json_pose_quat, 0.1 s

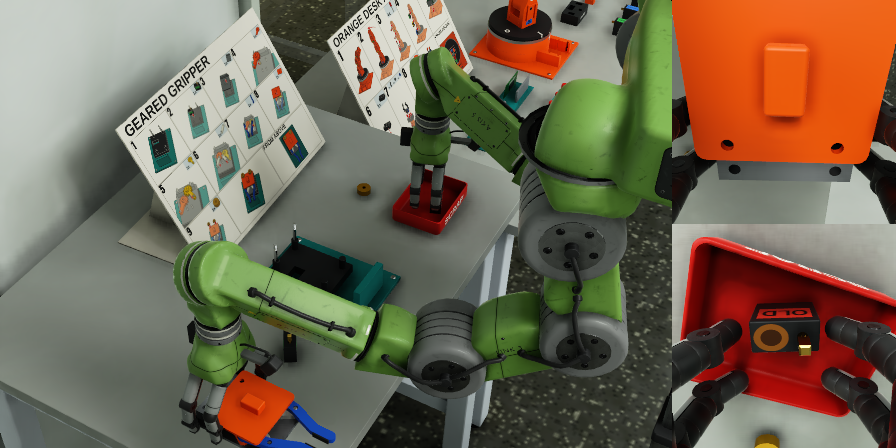R 453 -288 888, 0 0 -100, -33 94 0, 50, tips 18 -33 147, 18 33 147, -18 33 146, -18 -32 146. L 470 335 964, 0 0 -100, 2 100 0, 89, tips 18 54 147, 18 -52 147, -18 -51 147, -18 54 147. Base. Camera -109 1068 2130, 36 -65 -67, -88 -48 0
{"right": {"position": [0.453, -0.288, 0.888], "rotation": [0.001, -0.168, 0.986, -0.001], "gripper": 0.050, "thumb": [0.018, -0.033, 0.147], "index": [0.018, 0.033, 0.147], "middle": [-0.018, 0.033, 0.146], "ring": [-0.018, -0.032, 0.146]}, "left": {"position": [0.470, 0.335, 0.964], "rotation": [0.000, -0.012, -1.000, 0.002], "gripper": 0.089, "thumb": [0.018, 0.054, 0.147], "index": [0.018, -0.052, 0.147], "middle": [-0.018, -0.051, 0.147], "ring": [-0.018, 0.054, 0.147]}, "base": [0.000, 0.000, 0.000]}

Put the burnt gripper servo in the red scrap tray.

{"right": {"position": [0.453, -0.288, 0.910], "gripper": 0.052, "thumb": [0.018, -0.035, 0.147], "index": [0.018, 0.035, 0.147], "middle": [-0.018, 0.035, 0.146], "ring": [-0.018, -0.035, 0.146]}, "left": {"position": [0.470, 0.335, 0.965], "rotation": [0.001, -0.012, -1.000, 0.002], "gripper": 0.074, "thumb": [0.018, 0.036, 0.147], "index": [0.018, -0.025, 0.145], "middle": [-0.018, -0.027, 0.146], "ring": [-0.018, 0.028, 0.147]}}
